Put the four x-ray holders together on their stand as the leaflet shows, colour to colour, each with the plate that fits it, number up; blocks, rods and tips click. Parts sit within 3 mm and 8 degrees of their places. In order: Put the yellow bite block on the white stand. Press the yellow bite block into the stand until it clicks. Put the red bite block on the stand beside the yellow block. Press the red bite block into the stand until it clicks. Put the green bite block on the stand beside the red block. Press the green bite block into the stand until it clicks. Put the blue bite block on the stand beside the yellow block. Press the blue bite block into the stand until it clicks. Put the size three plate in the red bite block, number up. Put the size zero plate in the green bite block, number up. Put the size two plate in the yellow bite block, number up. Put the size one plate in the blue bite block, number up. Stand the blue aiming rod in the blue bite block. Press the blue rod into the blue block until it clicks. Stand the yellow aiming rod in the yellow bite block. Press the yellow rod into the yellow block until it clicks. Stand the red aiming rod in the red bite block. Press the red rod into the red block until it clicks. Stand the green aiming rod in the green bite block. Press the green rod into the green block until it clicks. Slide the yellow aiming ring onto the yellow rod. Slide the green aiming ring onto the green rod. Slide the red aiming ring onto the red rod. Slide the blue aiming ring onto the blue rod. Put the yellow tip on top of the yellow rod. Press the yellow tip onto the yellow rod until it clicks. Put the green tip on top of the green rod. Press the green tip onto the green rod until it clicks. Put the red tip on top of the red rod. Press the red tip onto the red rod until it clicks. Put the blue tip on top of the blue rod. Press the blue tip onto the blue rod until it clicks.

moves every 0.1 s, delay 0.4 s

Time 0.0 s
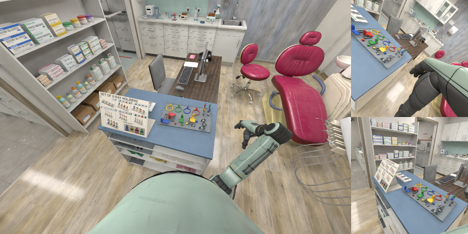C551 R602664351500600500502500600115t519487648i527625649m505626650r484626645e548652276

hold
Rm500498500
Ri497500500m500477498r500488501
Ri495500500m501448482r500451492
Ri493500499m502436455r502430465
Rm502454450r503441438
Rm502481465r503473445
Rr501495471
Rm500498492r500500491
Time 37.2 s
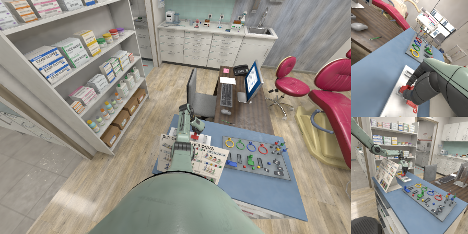C551 R545715393491600502595509469003t520540649i521571650m509553578r487551569e511640313

R499504500
R499504500
R500504499
R501505500
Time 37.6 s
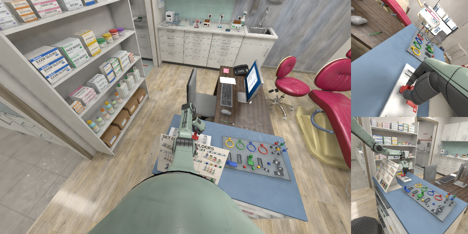C551 R545717393486599498594513468003t520540649i521571650m509553578r487551569e513636317

R500506500
R500505499
hold
hold
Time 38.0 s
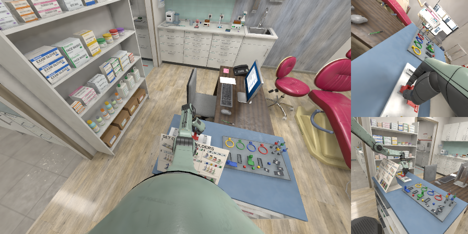C551 R545719393486599498594513468003t521540649i521571650m509553578r487551569e513636317

R499496498t499507498
R499491498
R500488498
R500488500
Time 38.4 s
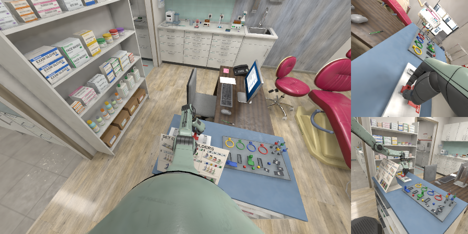C551 R545720394486599499594513468003t521540649i521571650m509553578r487551569e513635318

R500493500
hold
hold
R500503500501501498500
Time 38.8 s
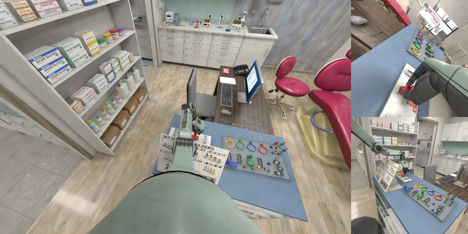C551 R545715393486599499594513468003t519540649i521571650m509553578r487551569e513637316

R499506499503502496500
R499506499503502497500
R500504500501501498500
R500504500
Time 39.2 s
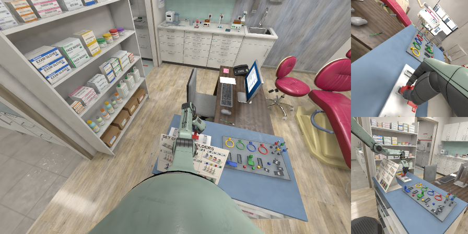C551 R545715393487599499594512467003t519540649i521571650m509553578r487551569e513637316

R500505500
R500505500
R500505500
R500504500
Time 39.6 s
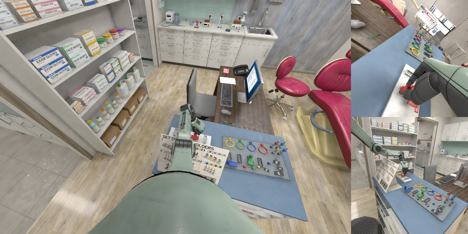C551 R545718393490600501593510466003t519540649i521571650m509553578r487551569e512638315

R500503500
R500502500
hold
hold
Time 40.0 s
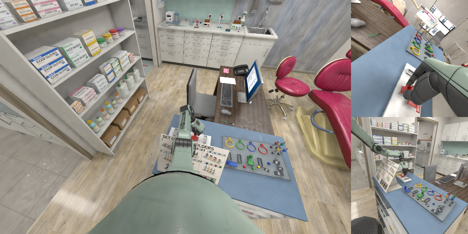C551 R545720393490600501593510466003t519540649i521571650m509553578r487551569e512637316

Rt501503499i501497499
Rt499500500i500499500
Rt500499500i500501500
hold
Rt500499500i500501500
Rt500499500i499502500
Rt500495500i499506500m500500501
